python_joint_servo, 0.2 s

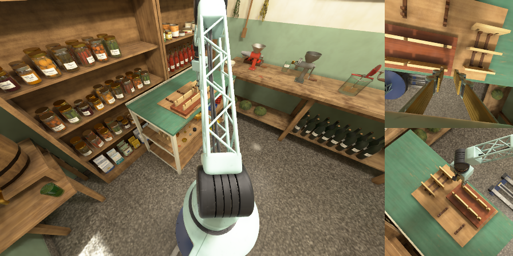R joints 52 53 72 -7 54 -49, 601 -773 152, -6 -7 -100, 3 -100 7, 34. Torso joints 160. Camera 27 146 768, 40 -54 -74, -81 -59 0
arm.servo_j([0.902, 0.925, 1.262, -0.114, 0.944, -0.864])
arm.gripper.move(0.034)
torso.move(0.160)

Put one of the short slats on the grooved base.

arm.servo_j([0.895, 0.922, 1.282, -0.203, 0.867, -0.512])
